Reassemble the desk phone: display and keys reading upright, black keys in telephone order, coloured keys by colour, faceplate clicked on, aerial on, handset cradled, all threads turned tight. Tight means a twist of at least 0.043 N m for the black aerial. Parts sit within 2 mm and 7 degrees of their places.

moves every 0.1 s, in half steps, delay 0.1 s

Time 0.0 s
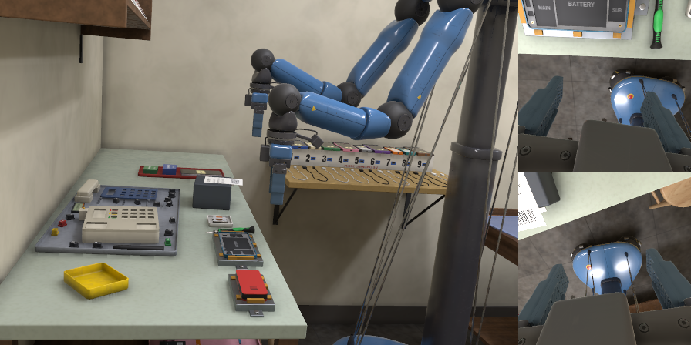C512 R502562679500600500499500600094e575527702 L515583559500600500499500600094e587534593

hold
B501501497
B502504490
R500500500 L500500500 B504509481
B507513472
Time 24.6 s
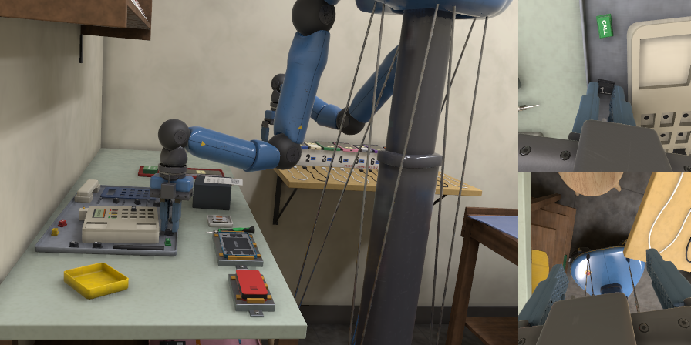C512 R521582751500600500583500556094e581547704 L453608562500600500400500507016e520562604

L479444500500528500500
L460464501500556500500
L442486500502584501500
L432496499502594501500
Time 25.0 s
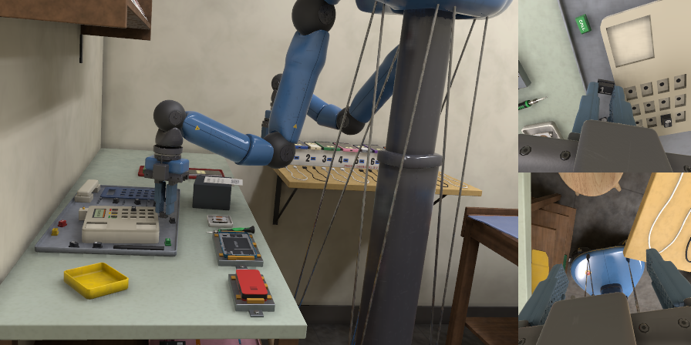C512 R521582751500600500583500556094e581547704 L448598562500600500405500532016e515561601

L429500500500596500500
L437500501500588500500
L449500502499574502500
L462500501499556502500
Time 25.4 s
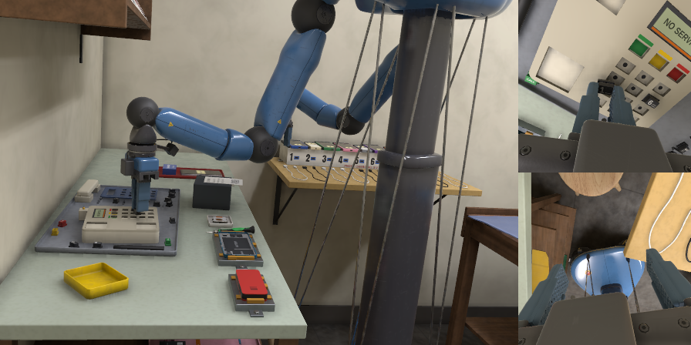C512 R521582751500600500583500556094e581547704 L433598562501600500449500586016e503557596

L475500501500538500500
L487500500500520500500
hold
hold
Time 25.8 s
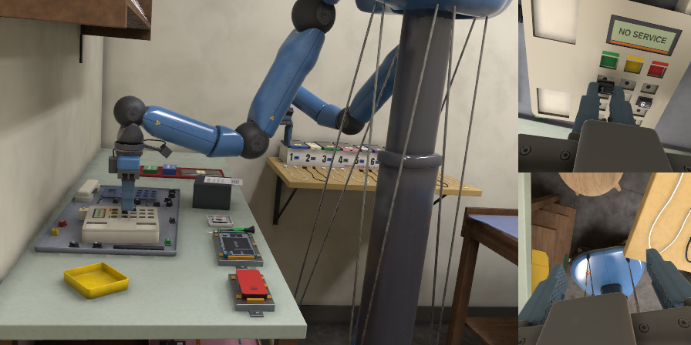C512 R521582751500600500583500556094e581547704 L427598563500600500478500598016e498555595

hold
hold
L502508499
L502516499
L502514499
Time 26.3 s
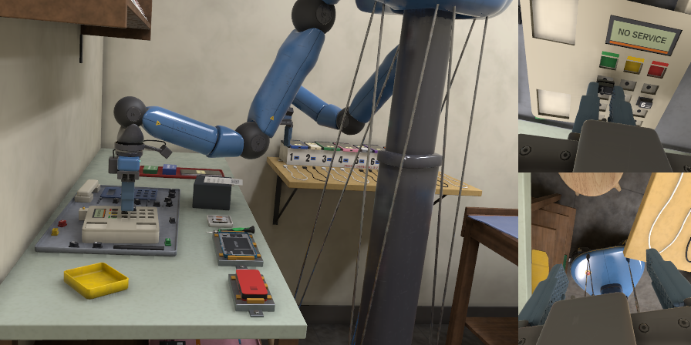C512 R521582751500600500583500556094e581547704 L427598563500600500479500598016e498555595

L502508501
L500508500
L500508500
hold
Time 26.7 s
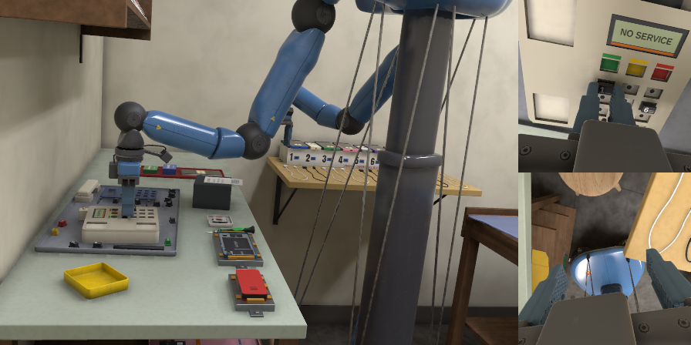C512 R521582751500600500583500556094e581547704 L427602563500600500478500598016e499555596

hold
L500500500500500500510
L500500500500500500505
hold
hold
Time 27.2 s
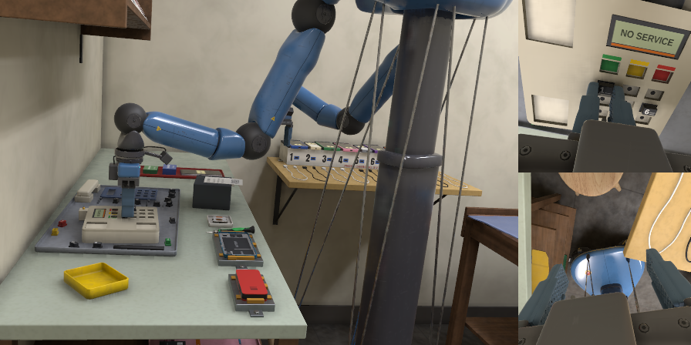C512 R521582751500600500583500556094e581547704 L427602563500600500478500598016e499555596

L500498500
L501484502
L502472507500506500500
L504472528500526500500
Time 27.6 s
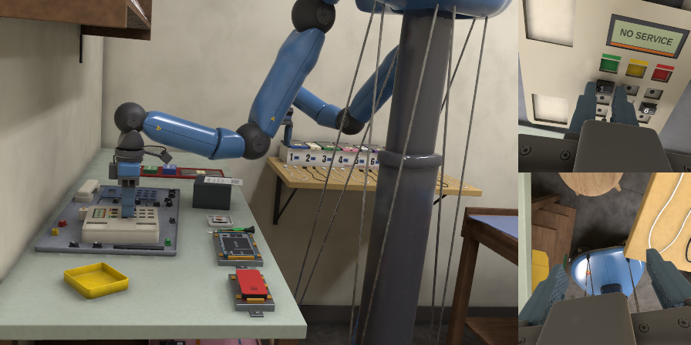C512 R521582751500600500583500556094e581547704 L427601563500600500478500598021e499555596

L509480555500546500500
L515490584500568500500
L518498601500586500500
L520500610500592500500
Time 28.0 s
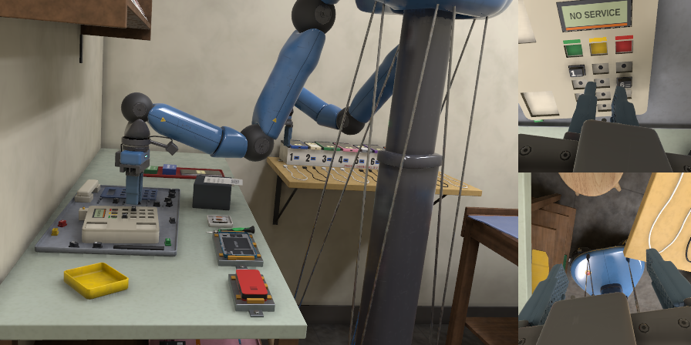C512 R521582751500600500583500556094e581547704 L429596571500600500505500600021e502557600

L520500612502594501503
L520500610502596499500
L520500610501596498500
L520500610500594500500
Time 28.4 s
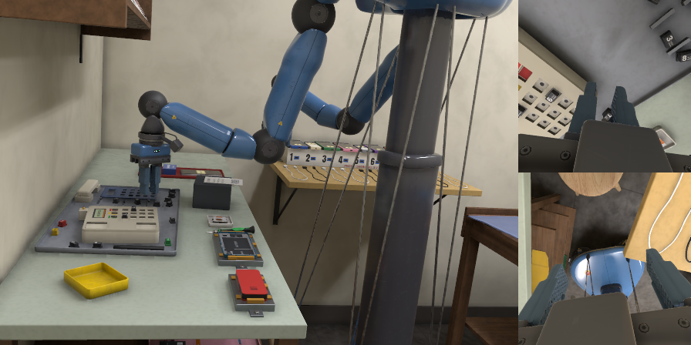C512 R521582751500600500583500556094e581547704 L434596599500600500576500565021e510560608

L520500610502594501500
L516502603502586501500
L516508590502576501500
L511524568502558499500
